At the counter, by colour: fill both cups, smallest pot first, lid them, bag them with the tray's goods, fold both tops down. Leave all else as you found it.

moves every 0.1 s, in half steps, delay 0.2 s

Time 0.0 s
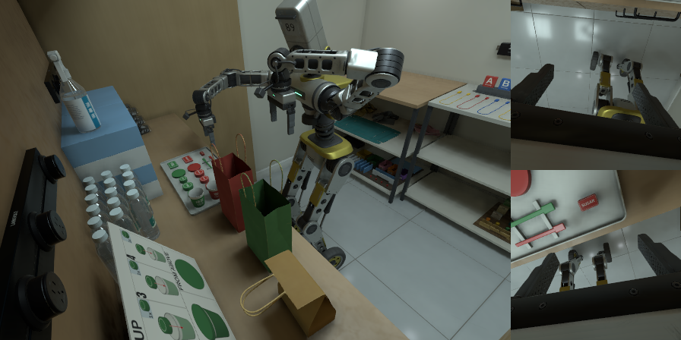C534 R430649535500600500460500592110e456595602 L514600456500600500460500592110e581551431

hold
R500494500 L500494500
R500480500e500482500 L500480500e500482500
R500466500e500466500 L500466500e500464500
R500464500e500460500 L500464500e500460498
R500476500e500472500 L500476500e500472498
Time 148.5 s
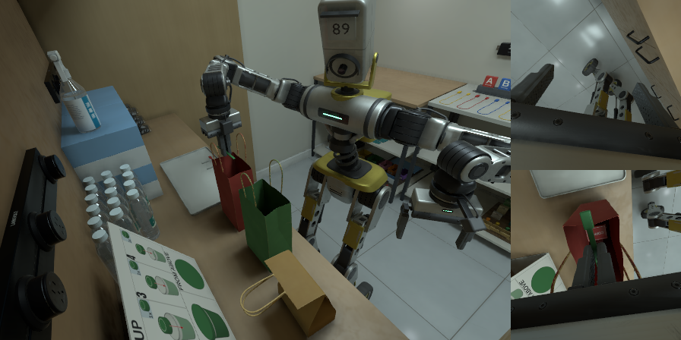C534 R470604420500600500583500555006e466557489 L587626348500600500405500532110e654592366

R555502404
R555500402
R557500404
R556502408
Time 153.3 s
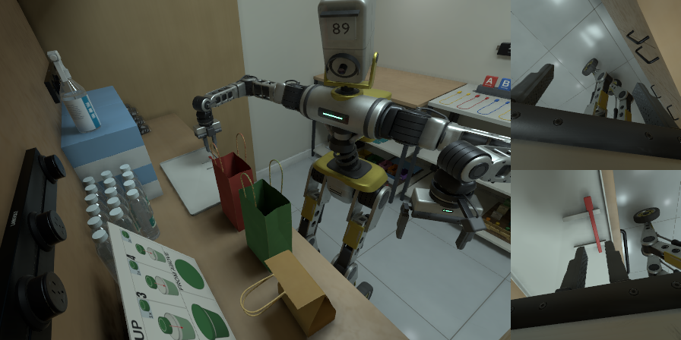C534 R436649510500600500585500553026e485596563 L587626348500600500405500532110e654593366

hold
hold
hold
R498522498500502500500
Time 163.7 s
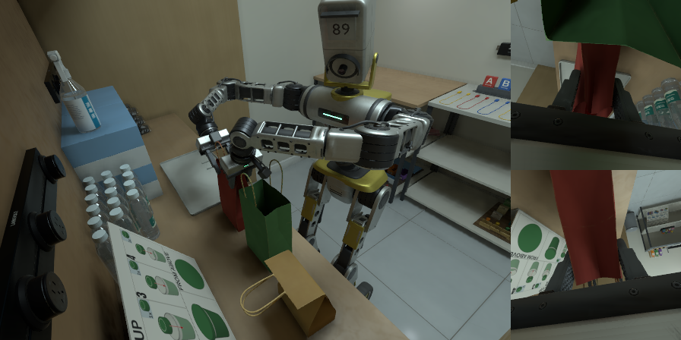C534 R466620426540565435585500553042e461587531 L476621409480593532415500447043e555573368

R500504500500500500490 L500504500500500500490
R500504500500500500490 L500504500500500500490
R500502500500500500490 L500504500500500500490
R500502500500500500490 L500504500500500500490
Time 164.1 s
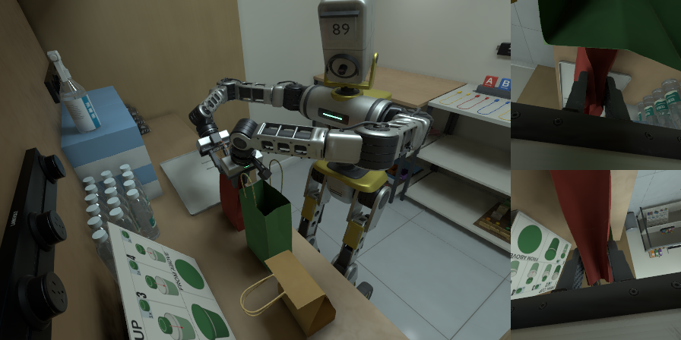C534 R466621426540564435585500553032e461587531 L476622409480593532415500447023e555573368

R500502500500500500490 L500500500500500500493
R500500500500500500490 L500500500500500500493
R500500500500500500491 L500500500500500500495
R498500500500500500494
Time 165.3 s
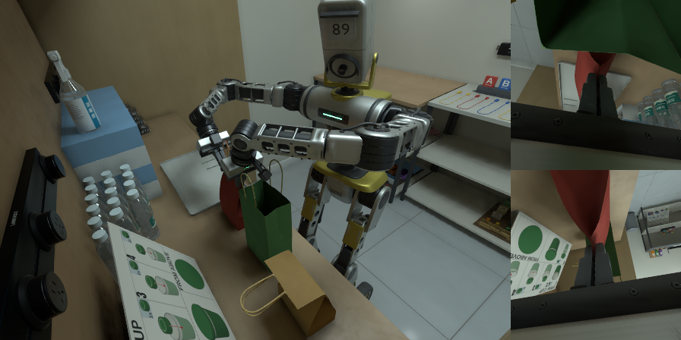C534 R466622426538564433585505553002e462588533 L476623409476593529415494447002e556572367

R507500505480500533500 L506500503480500533500
R509500506478500533500 L506500503478500533500
R509502506478500533500 L508504503478500533500
R507504505478500535500 L506504503478500533500
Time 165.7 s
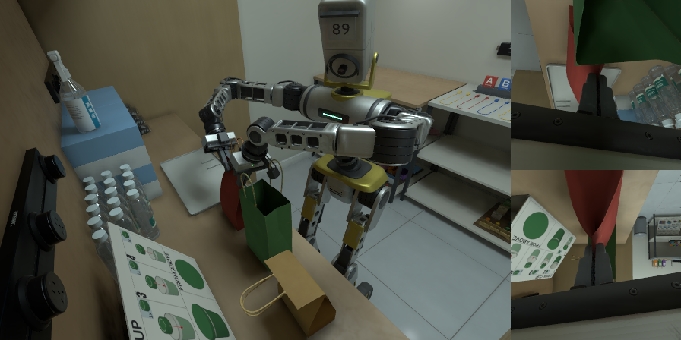C534 R468622427523561424581532550002e465589540 L477623410455588516420468450002e563566364

R507504505480500535500 L506506501478500533500
R505504505480500533500 L506506501478500533500
R506506503480500533500 L506506501478500533500
R505508505481500531500 L504506501481498531500
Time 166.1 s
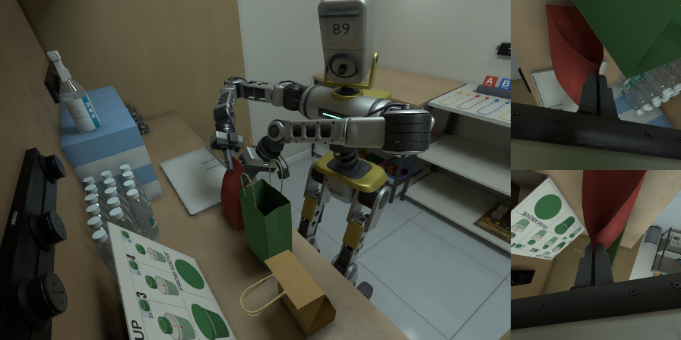C534 R469622428509554416571555544002e469591546 L478623411437577505429445456002e567561364

R505506505484500526500 L502506500483498528500
R504506503489498518540 L500504500488498520500
R502504500494498511540 L500504498492500511500
R500502500497500504540
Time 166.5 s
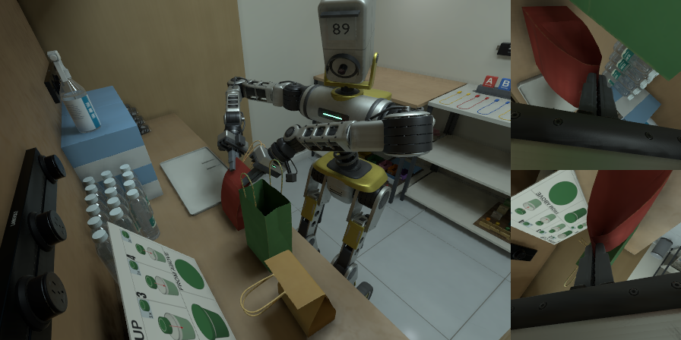C534 R470623428499543410557574535002e472592550 L479624411422562496443426465002e566565362

hold
hold
hold
R499498504
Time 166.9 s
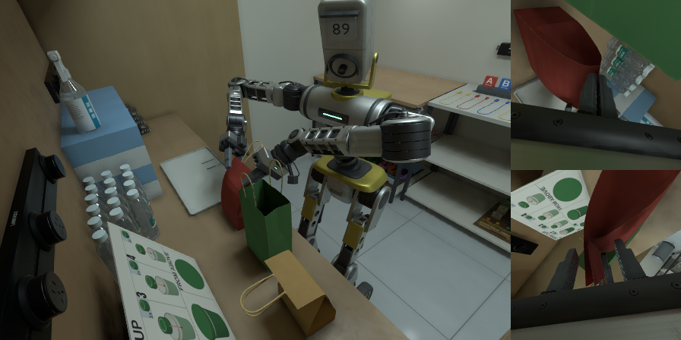C534 R470624428498541409555577534051e472592550 L479624411420560495445423466002e566566362

R499488528
R501474555
R499464569502500500500
R496464562504500499500
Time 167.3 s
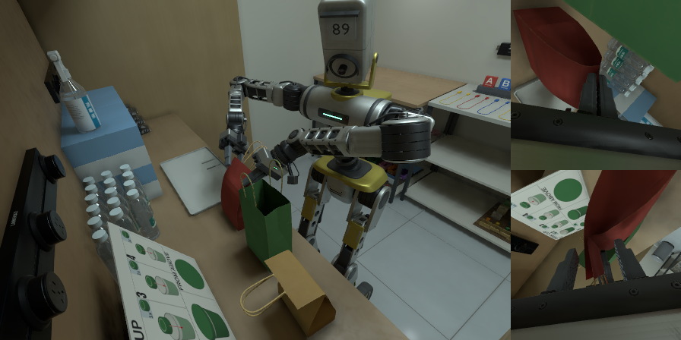C534 R470621434498541409555576534051e477592556 L479624411420560495445423466002e566566362

R488472535515502494500
R483482505526506490500
R476488486533510487500
R473488479535512488500
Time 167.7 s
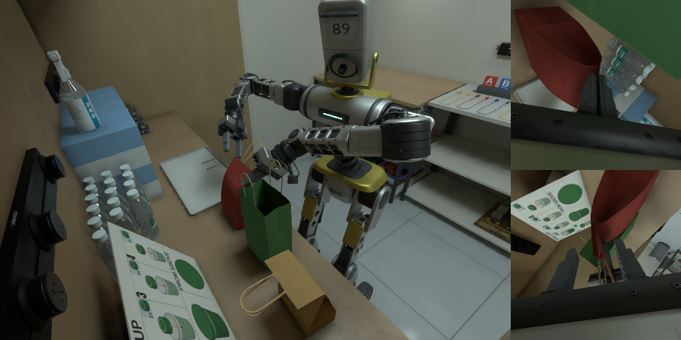C534 R467615442498553415560569542051e482592561 L479624411420560494445423466002e566566362

R471486479535512488500
R471486479535510488500e447472432
R473486479535510488500e451464427
R475486480533510487500e459462428
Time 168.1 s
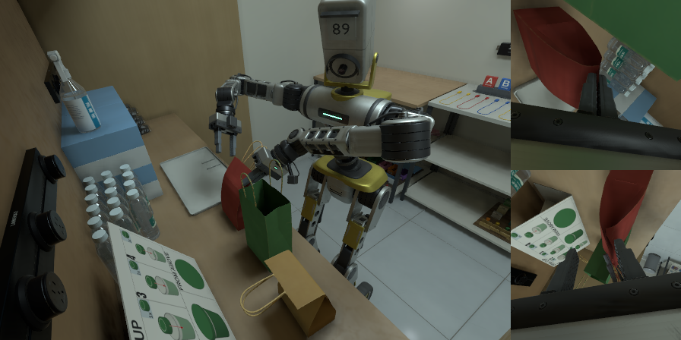C534 R462612438498571430568553551051e470588547 L479624411420560494445423466002e566566362

R477488480533510487500
R479488480534510490500
R486490477534510490500
R492494474533510487500
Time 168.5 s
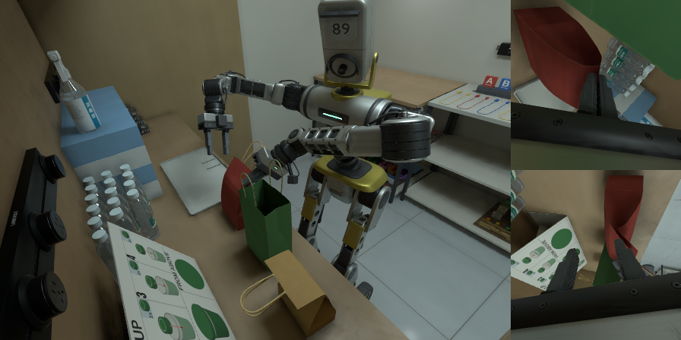C534 R457609434500586450576533556051e462580531 L479624411420560494445423466002e566566362

R501498472533512487500
R510502467532512489500
R520506465532510489500
R524510467530508491500
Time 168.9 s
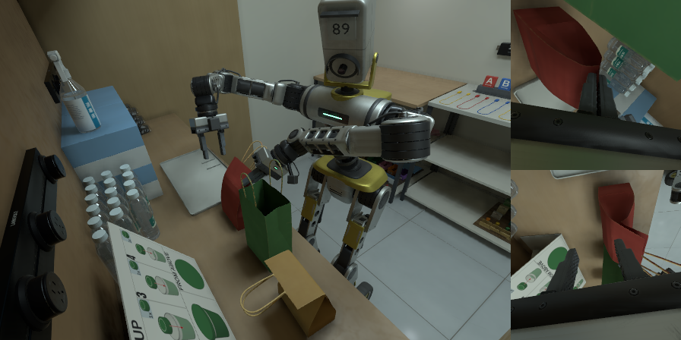C534 R458609427506597475583509555051e459573513 L479624411420560494445423466002e566566362

R515508480517504493500
R505502493507502497500
hold
hold
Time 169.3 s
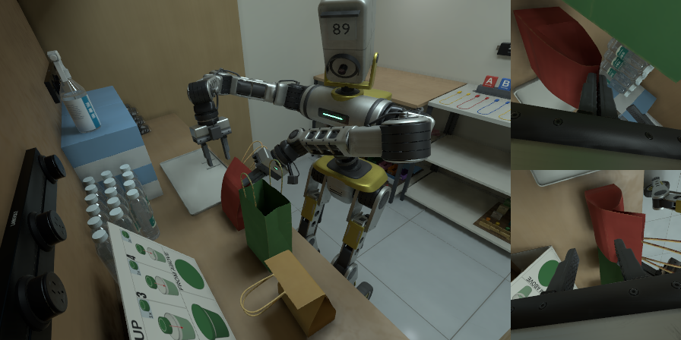C534 R461610423510599486585499553051e459570502 L479624411420560495445423466002e566566362

R504518501
R507536505
R512542510
R516536511 L498500500500500500540
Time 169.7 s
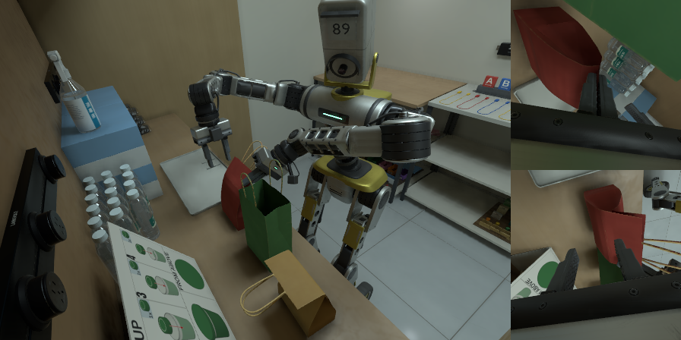C534 R462613424509599486585499553051e459572503 L479624411420560494445423466002e566566362

R517530509 L500500500500500500540
R515526509498500500506 L500500500500500500540
R513522508 L500500500500500500540
R509520506500500500506 L500500500500500500540
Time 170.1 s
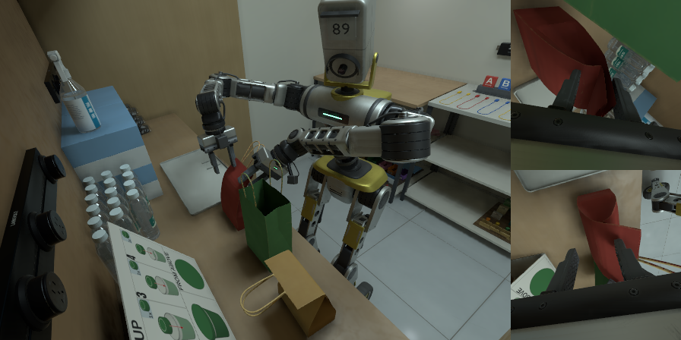C534 R465620426509598485585500553055e458575506 L479625411420560495445423466054e566566362

R506516503 L500500500500500500528
R504518503500500500504 L504496501
R504522503e499504504 L524482502
R504528503e499504504 L544464501
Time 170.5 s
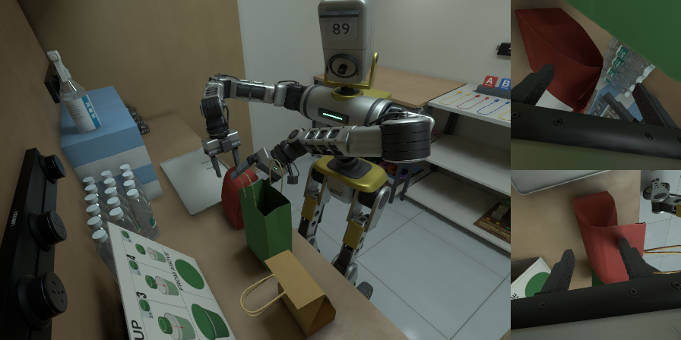C534 R466624427509598485585500553065e457576507 L480624411420560495445424466110e566566362

R504532503 L553458501505498495500
R502536500500500500494 L549462500509498485500
R498536500 L543470499512500476500
R494532497500500500491 L539474498515500470500e544458505
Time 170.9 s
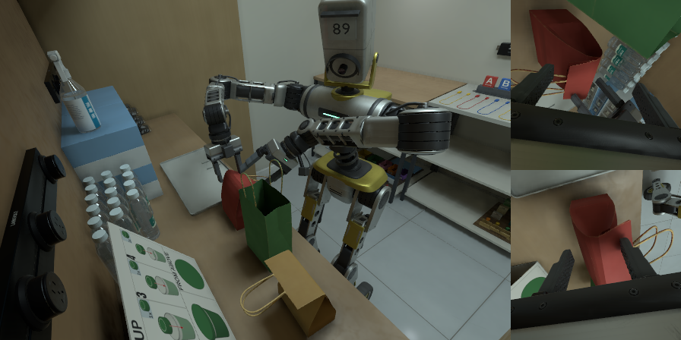C534 R467631427509598485585500553059e457578507 L490617411423564496442427463110e575559360

R493530495 L537472496517498468500e540466505
R491526494500500500490 L535470498517498468500e535480500
R494520497500500500490 L537472498520500467500e527492496
R498512500500500500490 L537472498520500467500
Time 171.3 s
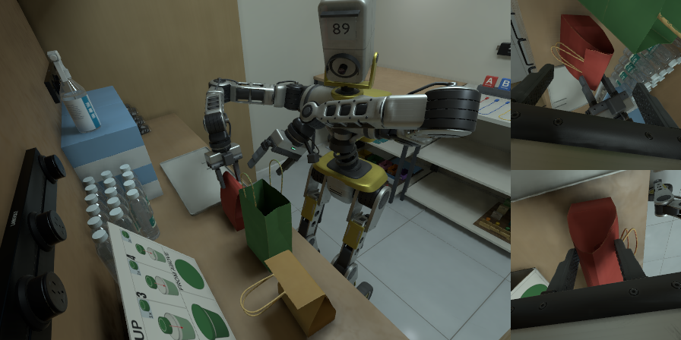C534 R466637426510598485585500553040e457581506 L498610411439579504428446456110e583552361

R500506500500500502490 L537472498518500466500
R500502500500500500490 L538472500518500466500
R500500500500500500490 L538470500520500467500
R500500500500500500490 L539470498519498469500
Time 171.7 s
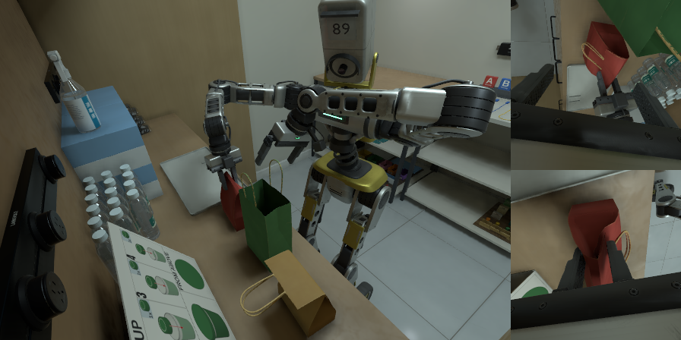C534 R465638426509598485585500553029e457581506 L506604411459590516418472450110e587552360

R500500500500500500490 L537472498517498468500
R500500500500500500490 L533474499515500472500
R500500500500500500494 L518484501509500483500
R500500500500500500494 L506494499503500494500
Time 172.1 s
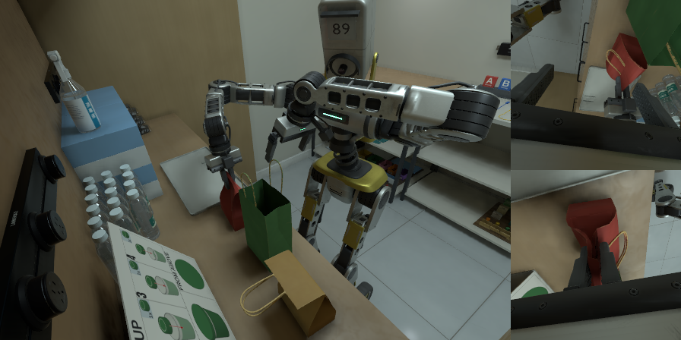C534 R465638426510598485585500553009e457581506 L514597411481594529415499447110e587554359

hold
L500500500
hold
R506500503500502502535
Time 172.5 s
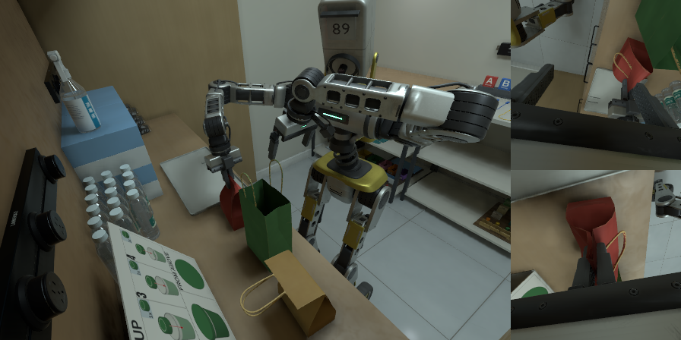C534 R466638426510598485585500553005e457581506 L514597410482594529415500447110e587554359

R515500509
R520500514500500500540
R518498511500500500540
R513498508500500500540
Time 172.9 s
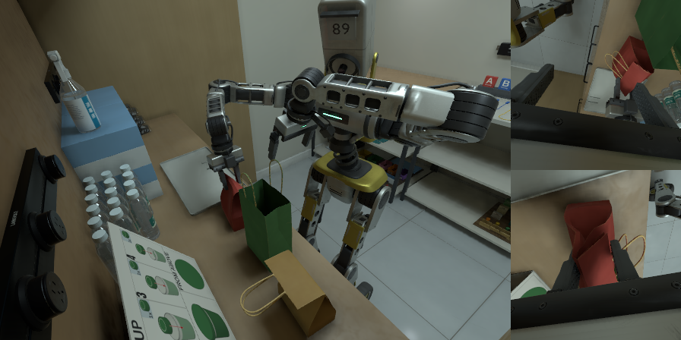C534 R468638428509598485585500553054e457581508 L514597410482594529415500447110e587554359

R506500503500500500530
hold
hold
R500486500 L506500489
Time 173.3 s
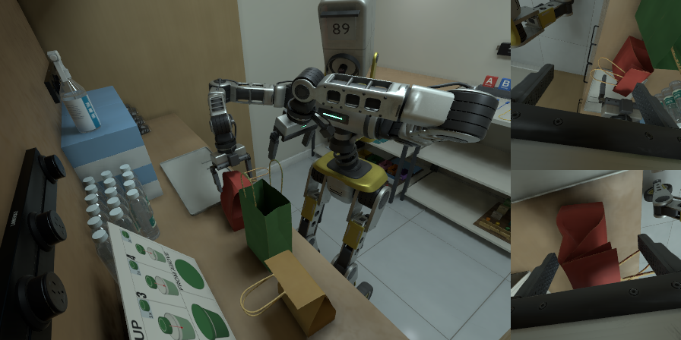C534 R470638429509598485585500552110e457581509 L514597410482594529415500447110e587554359

R500460500 L517498470
R500434498 L531496448502500500500e545512483
R502416498 L540496432502498500500
R504414490502500500495 L543494424502498500500
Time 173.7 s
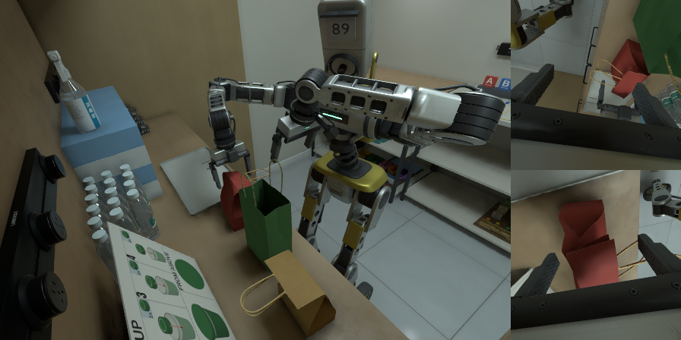C534 R470630429509598485585500552110e457578509 L518597405482594530415500447110e592555357

R509426471e508460465 L546494422502498500500
R517450446500500500491e508468442 L544494422
R525480425e509480422 L544496422502498500500
R525500421e511488421 L540496430
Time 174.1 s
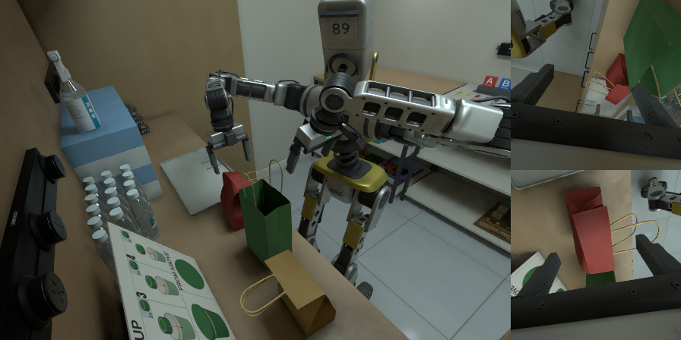C534 R472615423509599485585500552096e459571502 L527595388480593531416500446110e606561353

R522506431 L532496444
R514502456 L520496465500500500500
R505500481
R501500496 L500500498
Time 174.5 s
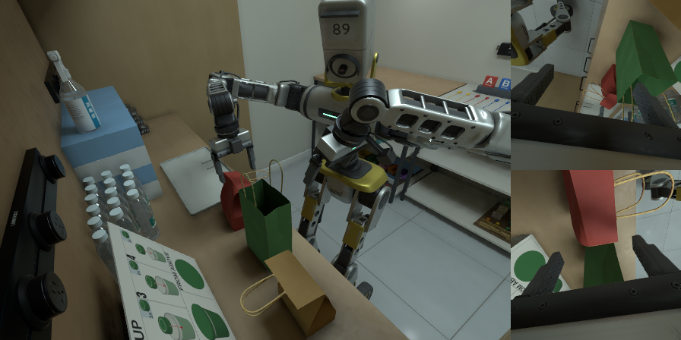C534 R476615409509599486585500552096e461569488 L534594376480593532416500445110e614566352

hold
hold
R484522499500510500488
R470542497500520500500
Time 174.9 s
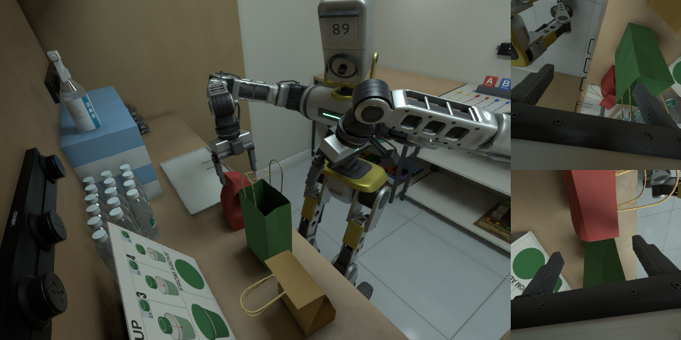C534 R476615408509598485585500552096e461569487 L534594376480593532416500445110e614566352

R474552498500516498500
R488552500500506500480 L500500500
R504550503
R511546506500500500488
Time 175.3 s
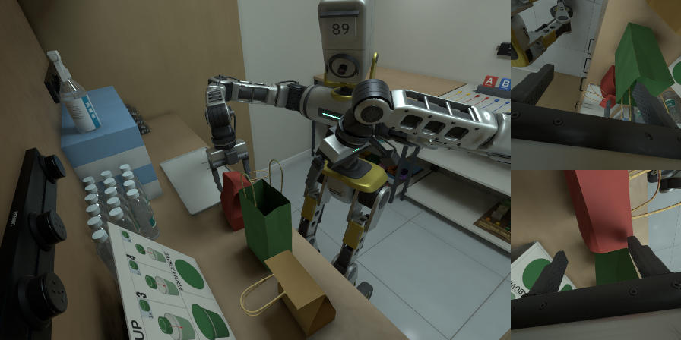C534 R472625408508598485590500544064e460574488 L534594376480593532416500445110e614566352

R511540506
R506536503500500500490
R500528500
R496524499500500500490
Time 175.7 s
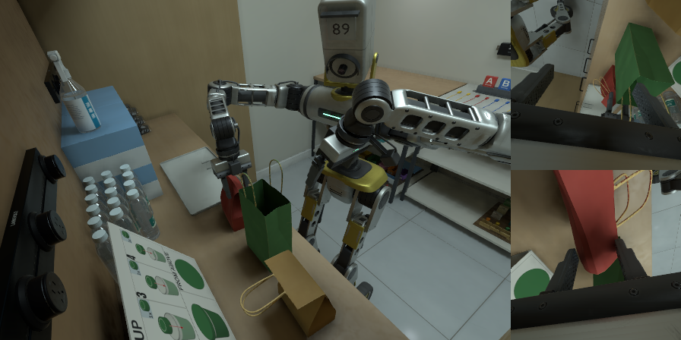C534 R474634409508598485590500544042e459578489 L534594376480593532416500445110e614566352

R496516499500500500490
R496510497500500500490
R498506498500500500490
R500508500500500500490
